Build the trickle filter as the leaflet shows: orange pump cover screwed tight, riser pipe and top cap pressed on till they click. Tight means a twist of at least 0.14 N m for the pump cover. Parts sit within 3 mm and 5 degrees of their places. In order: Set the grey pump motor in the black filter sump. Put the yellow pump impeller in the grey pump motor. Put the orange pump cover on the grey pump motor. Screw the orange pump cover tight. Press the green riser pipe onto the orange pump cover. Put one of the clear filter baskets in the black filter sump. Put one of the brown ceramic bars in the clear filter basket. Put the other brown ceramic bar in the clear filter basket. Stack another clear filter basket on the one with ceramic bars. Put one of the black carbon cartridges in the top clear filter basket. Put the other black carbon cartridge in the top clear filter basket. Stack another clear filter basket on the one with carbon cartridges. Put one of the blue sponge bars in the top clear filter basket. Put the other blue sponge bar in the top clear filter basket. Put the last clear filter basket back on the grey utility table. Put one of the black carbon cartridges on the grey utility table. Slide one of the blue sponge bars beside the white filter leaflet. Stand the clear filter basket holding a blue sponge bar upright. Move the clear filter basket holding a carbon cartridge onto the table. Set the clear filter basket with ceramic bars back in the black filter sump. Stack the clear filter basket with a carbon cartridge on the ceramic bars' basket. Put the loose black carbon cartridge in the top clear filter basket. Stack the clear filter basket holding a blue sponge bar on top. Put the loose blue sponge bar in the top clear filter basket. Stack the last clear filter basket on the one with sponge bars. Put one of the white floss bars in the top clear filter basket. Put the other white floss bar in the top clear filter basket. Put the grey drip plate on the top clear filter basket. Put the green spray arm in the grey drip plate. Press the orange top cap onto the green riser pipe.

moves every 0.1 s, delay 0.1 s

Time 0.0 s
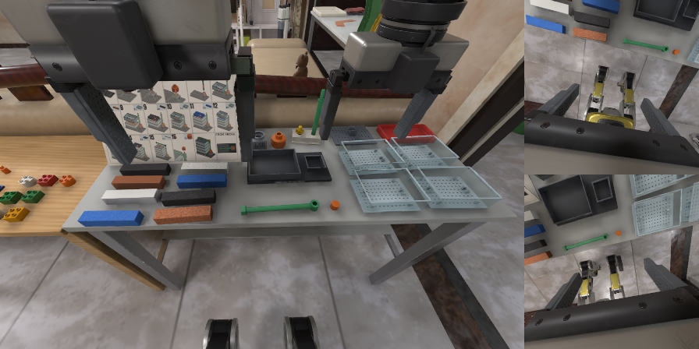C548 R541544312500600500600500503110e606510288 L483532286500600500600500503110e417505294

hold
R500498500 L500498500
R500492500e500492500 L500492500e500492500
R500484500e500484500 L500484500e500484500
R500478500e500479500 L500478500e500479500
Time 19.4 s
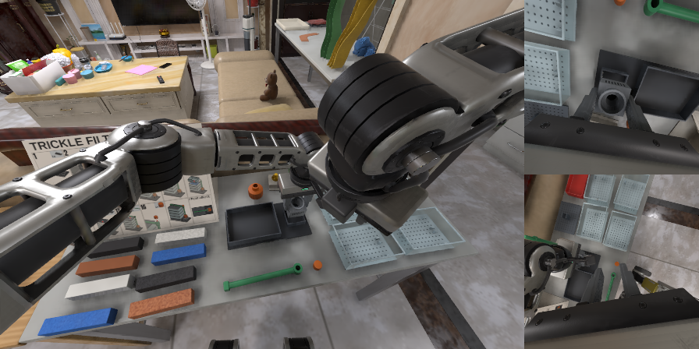C548 R538566292530592525564500423030e590503295 L526618328500600502402500481048e462545300

L501495499487500497500
L500499499488500497500
L500505499493500499500
L500509500
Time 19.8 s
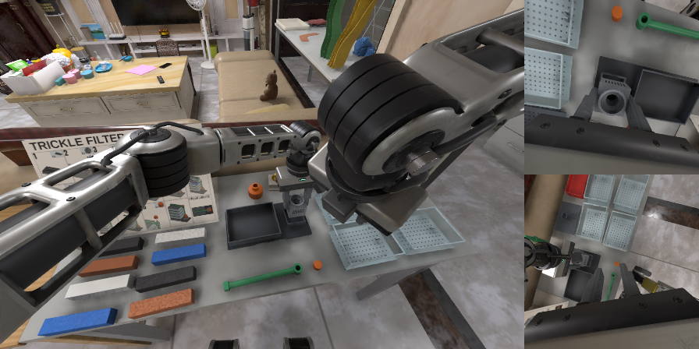C548 R538566292530592525564500423030e590503295 L526617327504599484402501481048e464547300

L500507500
L500502500500500500500
hold
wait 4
L500504499
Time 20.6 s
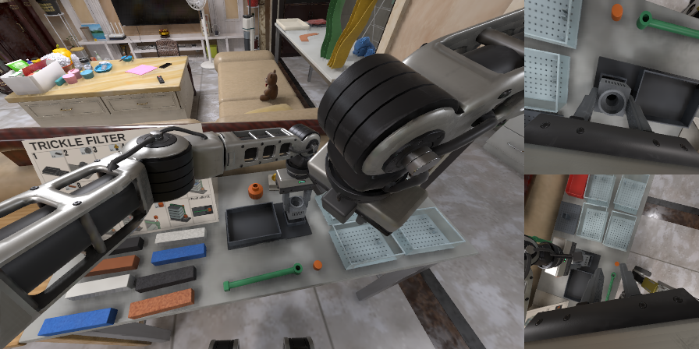C548 R538566292530592525564500423030e590503295 L526620327503599484402500481048e465548299

L501508498
L501510499
L500509500
L500509500
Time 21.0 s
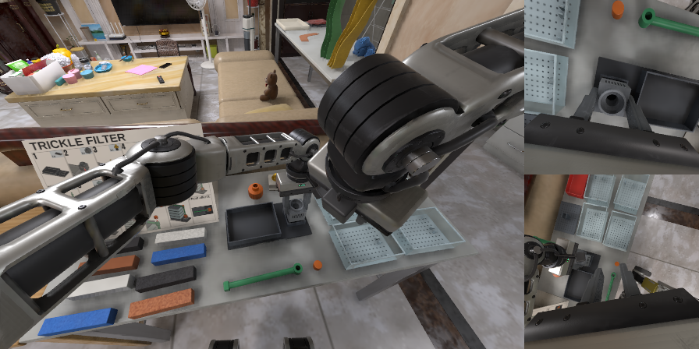C548 R538566292530592525564500423030e590503295 L527623327503599484402500481048e466550298

L500508500
L500507500
L500506500
hold
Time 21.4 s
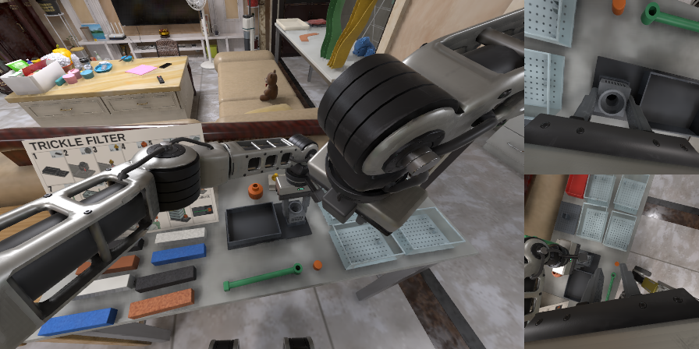C548 R538566292530592525564500423030e590503295 L527627327503599484402500481048e468552297

hold
L500501500499500500514
hold
hold
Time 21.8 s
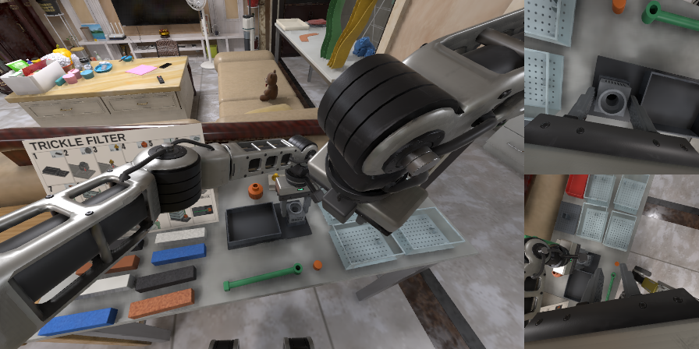C548 R538566292530592525564500423030e590503295 L527627327503599483402500481062e468552297

hold
L500499500
L500495500
L500488500
L499476500
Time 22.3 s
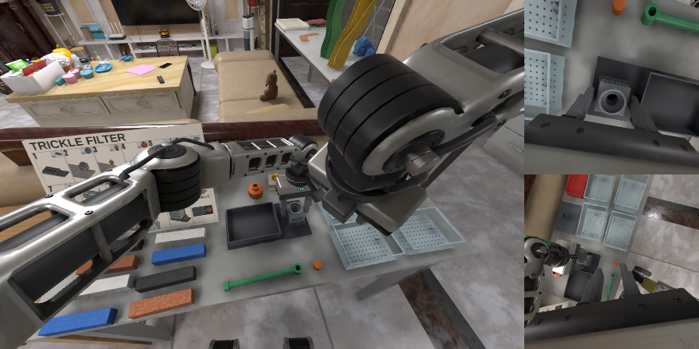C548 R538566292530592525564500423030e590503295 L527626327503598483402500481062e468552297

L496468500
L485468501501499500500
L472474501502497500508
L460480501503496500500
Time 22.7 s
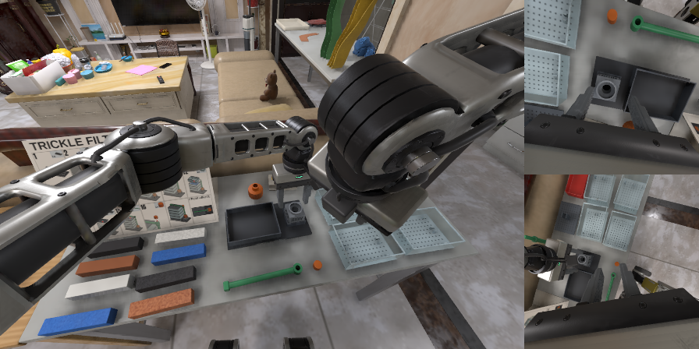C548 R538566292530592525564500423030e590503295 L522613327504599485402500480062e461546301

R499500501 L454485500503496501500
R498503505 L451488500502495501500
R496507511 L450489500502495501500
R493514521 L450489501503495501500
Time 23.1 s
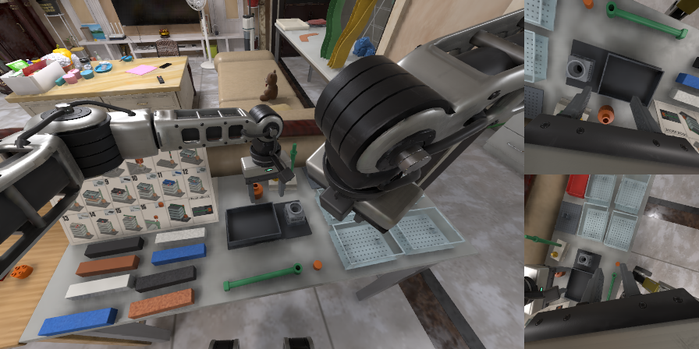C548 R538567293530592525564500423030e590503296 L505607327504599489404501474070e439541303

R490520531 L450488501503496502500
R487525538e491515510 L450488500502496502500
R486527542e488515510 L450488501502495501500
R485527544e486515510 L450489501503495501500
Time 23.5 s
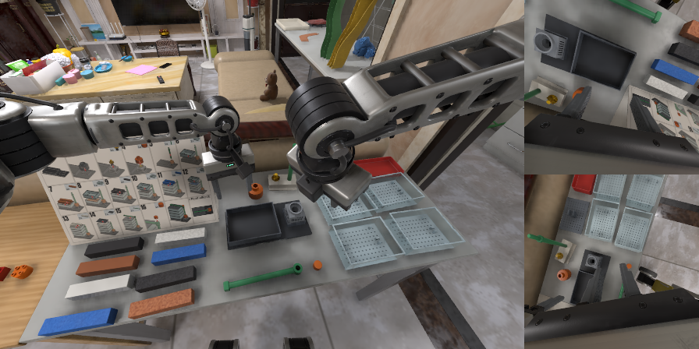C548 R533576307531592525563500423030e587509299 L481601327503600494406501466070e418536298

R486528544e484517510 L451489500503496502500
R486528544e484516509 L455489500502496502500
R485528544 L461490500501496501500
R485528544 L472493500501497501500
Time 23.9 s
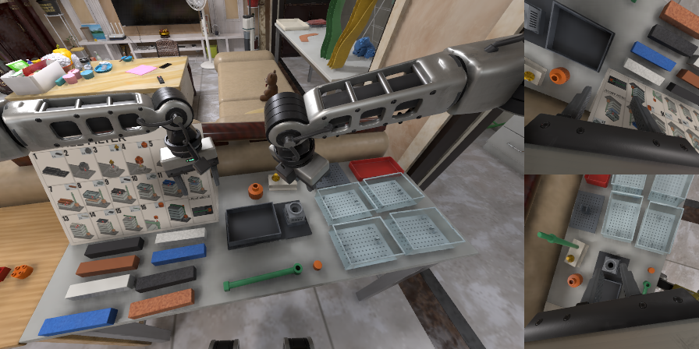C548 R527588326531592525563499423030e580516303 L461596327501600499408501460070e402532289

R485527544 L483496500
R486528544 L493499500
R485528544 L498499500
R485528544
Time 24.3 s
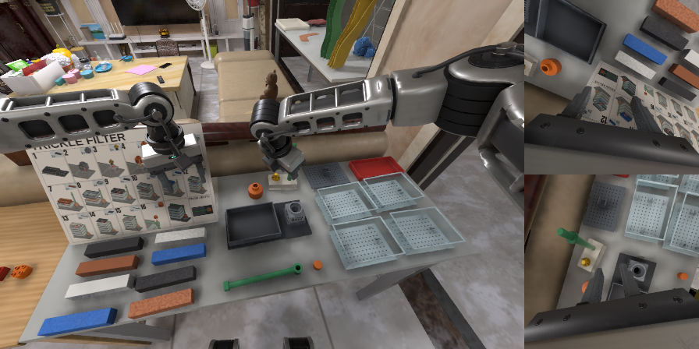C548 R521600345531592524563499423030e569524307 L454594327500600500409500458070e397531285

R485527543 L500500500
R487527537
R489526529
R494521517
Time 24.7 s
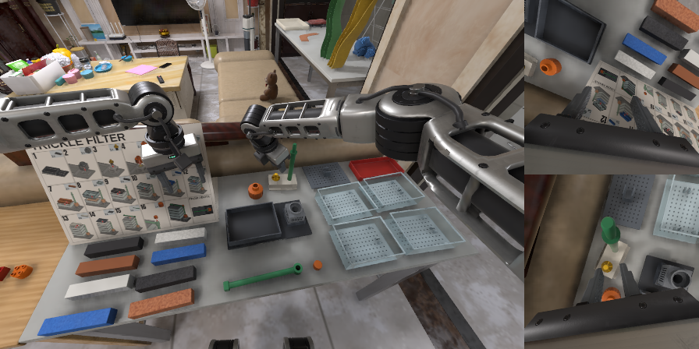C548 R515612361531592524563499423030e553535307 L454594327500600499409500458070e397531285

R497516507
hold
R499503500500500501500
hold
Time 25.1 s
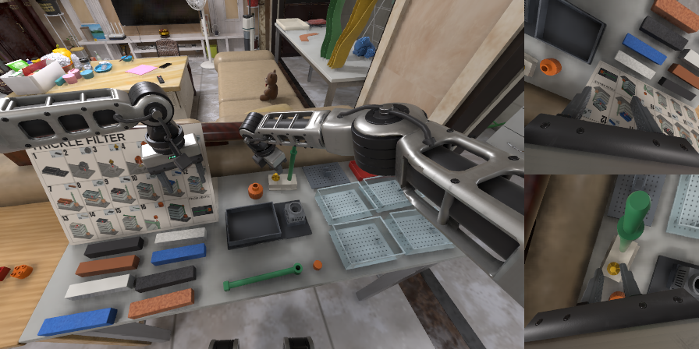C548 R514618364531592525564500423030e547541305 L454594327500600499409500458070e397531285

R500500500
hold
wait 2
R501504500
R501509500
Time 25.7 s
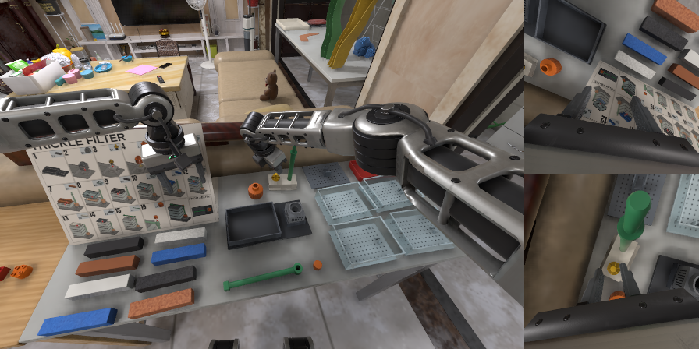C548 R514618365530592525563500423030e547541306 L454594327500600499409500458070e397531285

R501514499
R500516500
R500513500
R500508500
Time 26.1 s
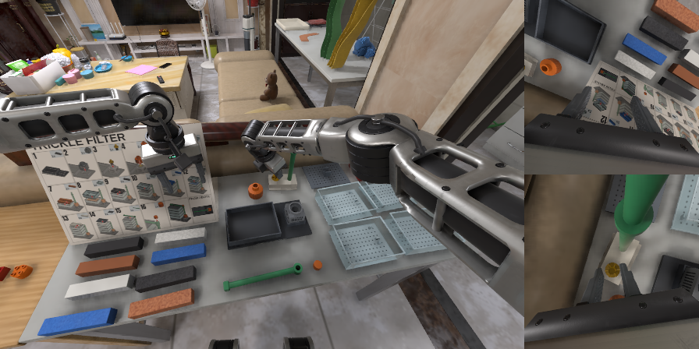C548 R514624364530592525563500423030e545544305 L454594327500600499409500458070e397531285

R500504500
hold
hold
R500500500500500500470
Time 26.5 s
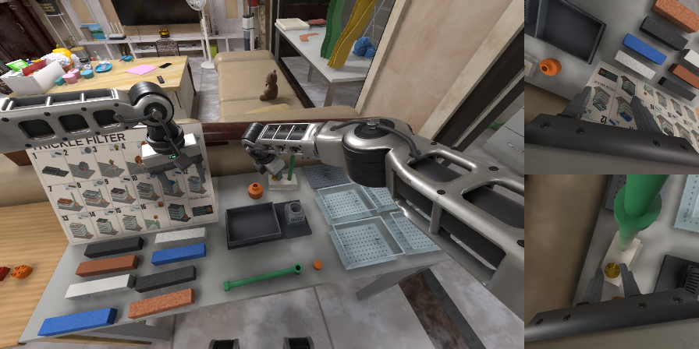C548 R514625364530592525563500423030e545546304 L454594327500600499409500458070e397531285

hold
hold
hold
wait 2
R500494500
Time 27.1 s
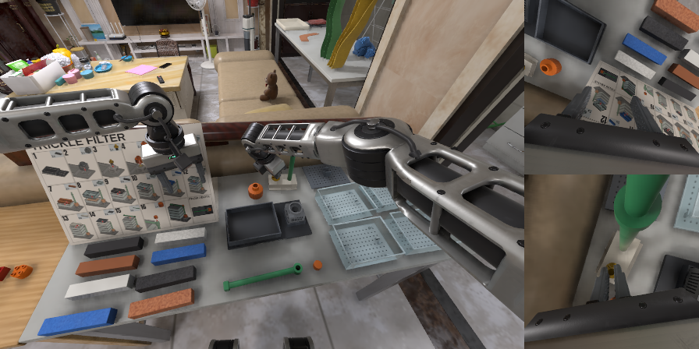C548 R514625364530592525563500423011e545546304 L454594327500600499409500458070e397531285

R500487499
R501476497
R503469492
R507471479
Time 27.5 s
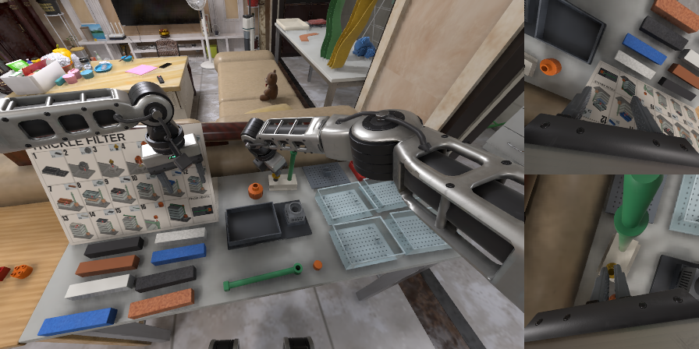C548 R514620364530592525564500423011e548542305 L454594327500600499409500458070e397531285

R512478465
R515483457
R516485454
R516486453
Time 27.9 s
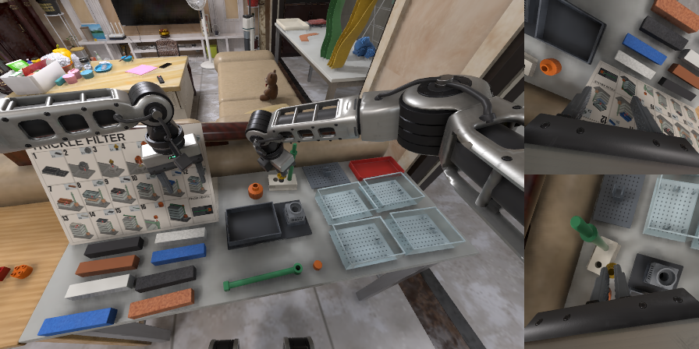C548 R519609351530592526564501423011e562532307 L454594327500600499409500458070e397531285

R515487455
R513492461
R510498469
R506505481
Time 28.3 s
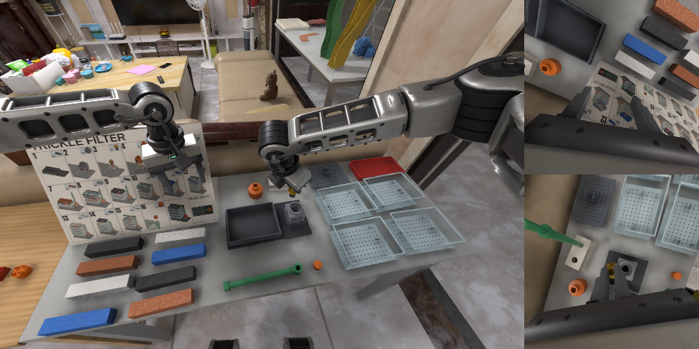C548 R525604332530592525564501423011e574526306 L454594327500600499409500458070e397531285

R502509492
R500508498
hold
hold
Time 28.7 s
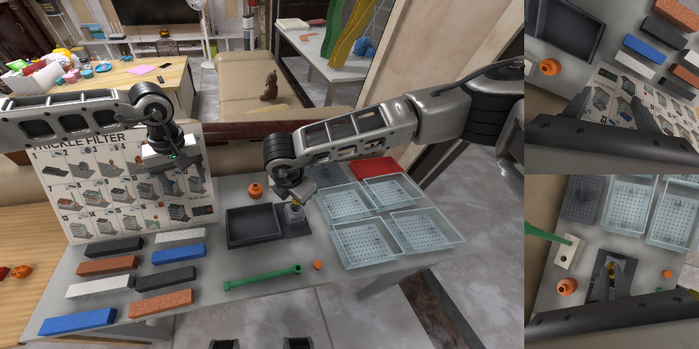C548 R526606327530592525563500423011e576527305 L454594327500600499409500458070e397531285

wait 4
R500504500
R500508500
R500512500501500500500
R500513501
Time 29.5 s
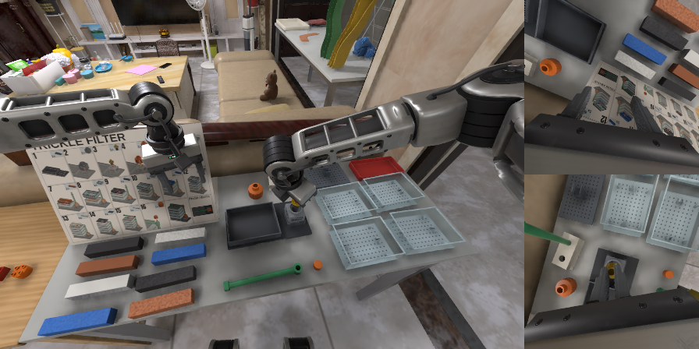C548 R526608327530592525563500423011e575528305 L454594327500600499409500458070e397531285

R500511501
R500507500
R500503500
R500501500
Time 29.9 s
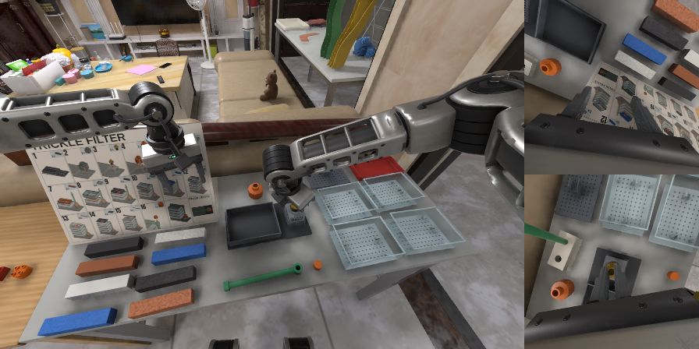C548 R526613327530592525563501423011e575531306 L454594327500600499409500458070e397531285

hold
hold
R500503500
R500507500
R500510500
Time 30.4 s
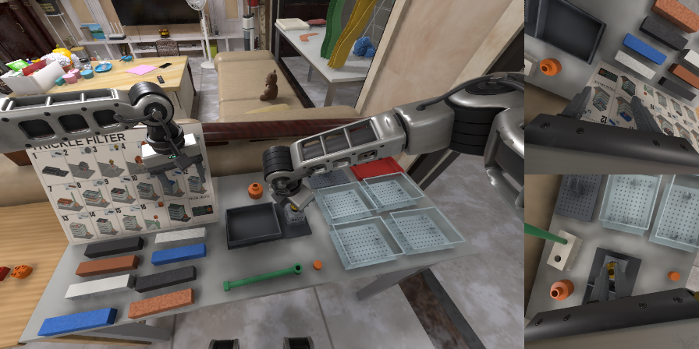C548 R526613327530592526563501423011e575532306 L454594327500600499409500458070e397531285

R500511500
R500509500
R500506500
hold
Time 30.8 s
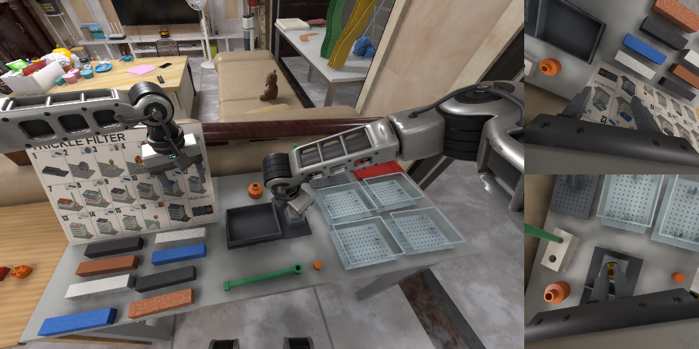C548 R526618327530592525564501423011e574534306 L454594327500600499409500458070e397531285

hold
R500501500500500501515
R500501500500500501511
R500501500
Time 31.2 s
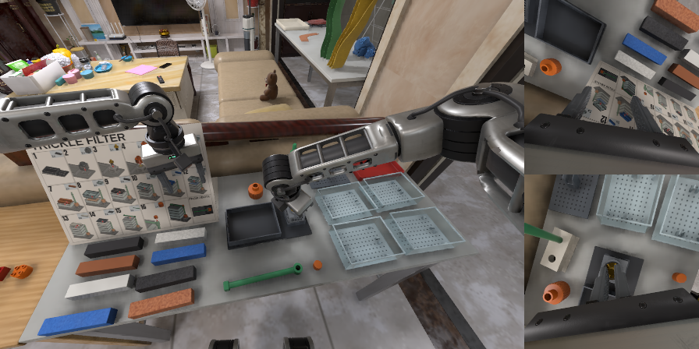C548 R526618327530592526564501423024e574534306 L454594327500600499409500458070e397531285

hold
R500499500 L501500501
R500494500 L506500504
R501487500 L513500508
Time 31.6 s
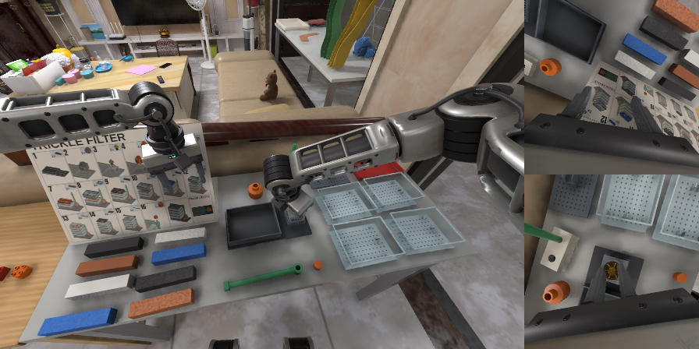C548 R526618327529592526564501423022e574534305 L454594327500600499409500458070e397531285

R505476502499500501500 L525500514
R511466506497500502500 L536500521
R521463510495500505500 L544500525501500500500
R528463514494500507514 L547502527
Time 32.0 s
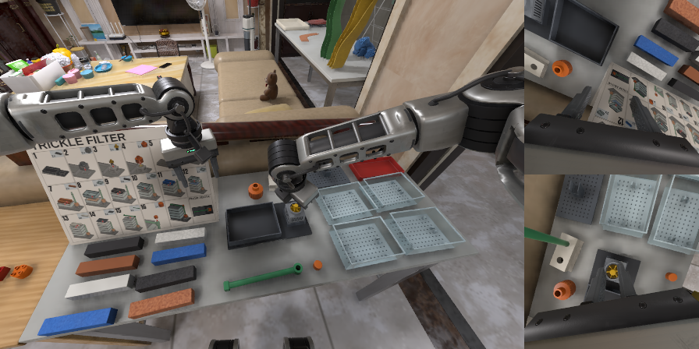C548 R529609328528593524564501423022e579528305 L464594333500600499409500459070e406532292

R531463515494500507500e538478482 L546509527
R532464515494500507500 L543519526
R532464516494500507500 L537531522
R532464516493500507500 L531541518
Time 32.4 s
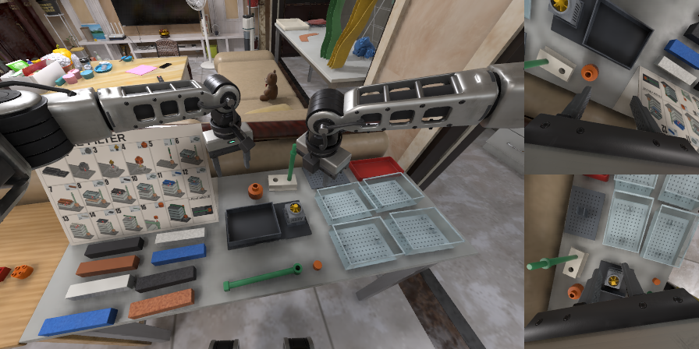C548 R541593335518597516564501423036e595520297 L484599345500600499409500458070e427535301

R531463515493500507500 L524544515
R531464515494500507500 L518541512
R529467514495500507500 L511531507
R526471512495500506500 L504521503
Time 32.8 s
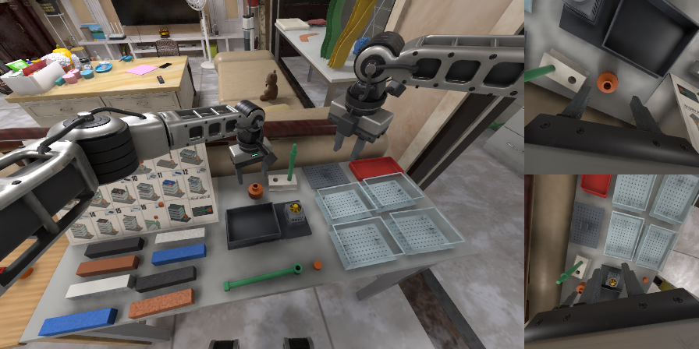C548 R555577341507600506564500423036e605516290 L495616351500600499409500458070e445545302

R518478509496500504500 L500510501
R511487506498500502500
R505495502 L499500501
R502498501500500500500
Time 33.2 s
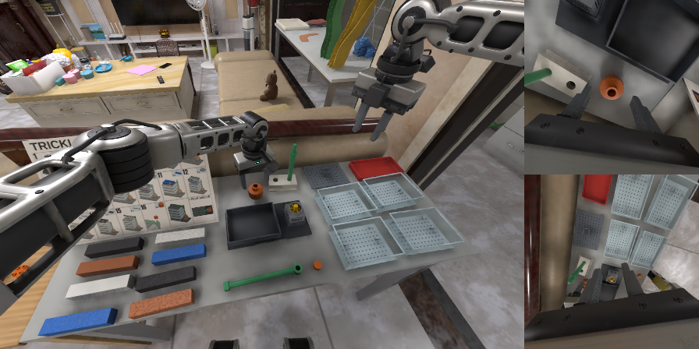C548 R564567345500600500564500423036e607514287 L496622352500600500409500459070e448547301

R500500500
hold
hold
hold
L500507500
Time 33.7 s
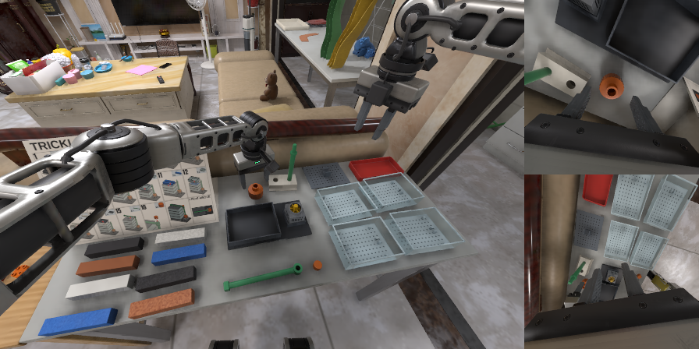C548 R564567345500600500564501423036e607514287 L496622352500600500409500459070e448547301

L500515500
L500523499
L500527499
L501523500
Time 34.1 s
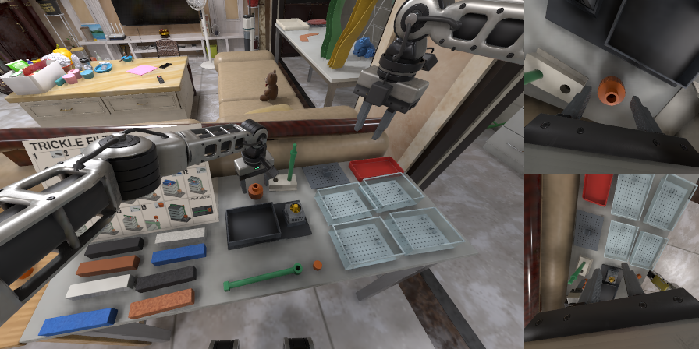C548 R564567345500600500564500423036e607514287 L496629352500600500409500458070e451550300

L501515500
L500507500
hold
hold
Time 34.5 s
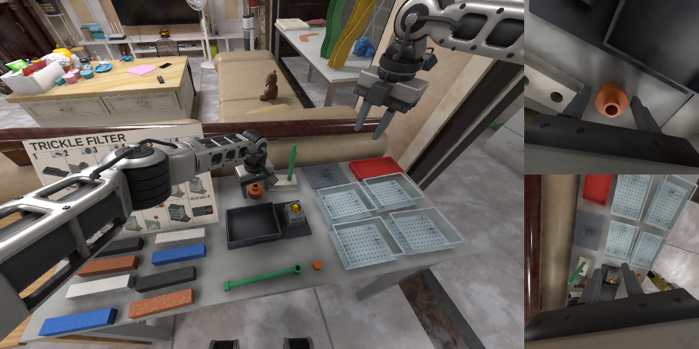C548 R564567345500600500564500423036e607514287 L496635352500600500409500459070e454554299

L500500500500500501475
hold
L500499500500500500500
hold
hold
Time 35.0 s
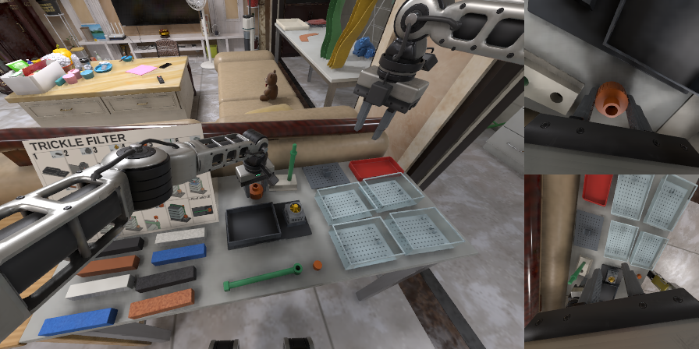C548 R564567345500600500564501423036e607514287 L496635352500600500409500459049e455554299

hold
L500494500
L501486499500499500500
L506475496500494500500
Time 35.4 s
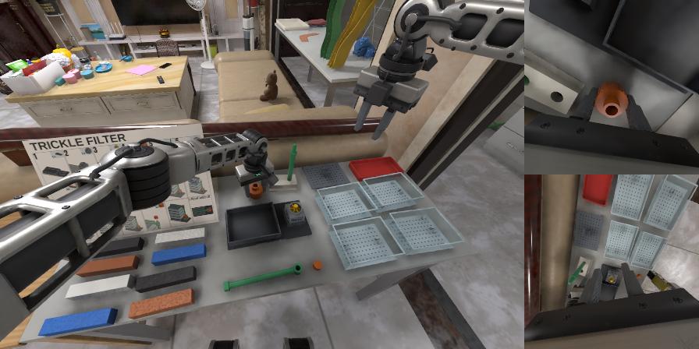C548 R564567345500600500564500423036e607514287 L496634352500600500409500458049e454554299

L511468491500489500500
L516467487500485500500
L519472483500483500500
L523477481499482500500
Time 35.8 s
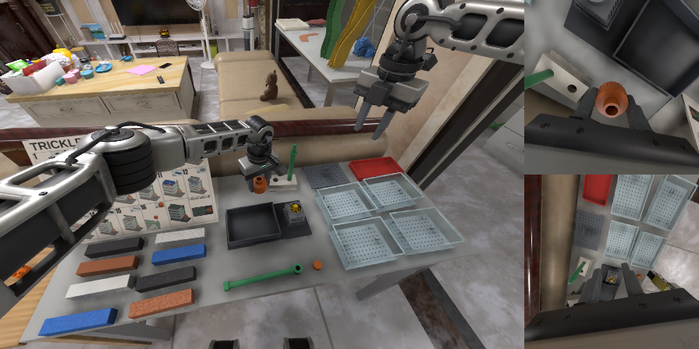C548 R564567345500600500564501423036e607514287 L500621349500600501416500446049e449547301

L525480480499481500500
L527484478500480500500
L528488477500481500500
L528490476499481500500
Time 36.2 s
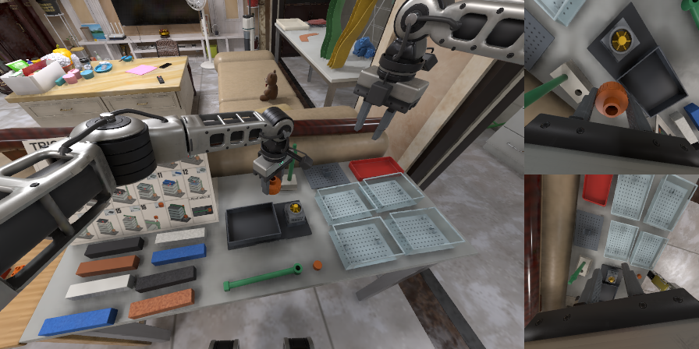C548 R564567345500600500564500423036e607514287 L511612340500600501435500424049e451543302

L528490476500481500500
L526493479500483500500
L521497483500486500500
L513505489499491500500
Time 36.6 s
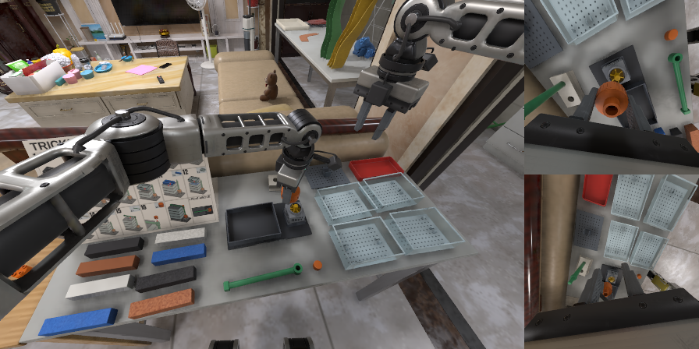C548 R564567345500600500564500423036e607514287 L523608330500600501457500409049e457542302

L506511495
L501509499500499499500
hold
hold
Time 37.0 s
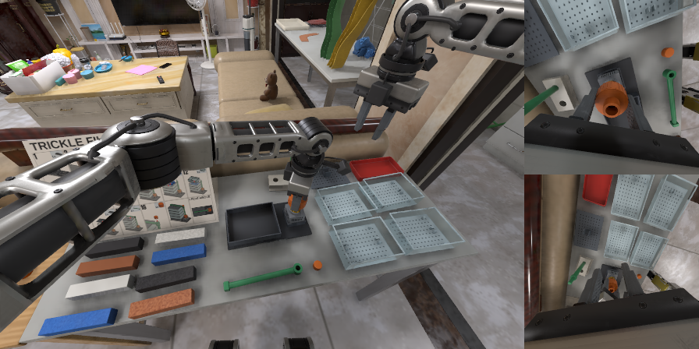C548 R564567345500600500564500423036e607514287 L527611327500600500465500406049e460544301

hold
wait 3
L500505500
L500509500
L500510500
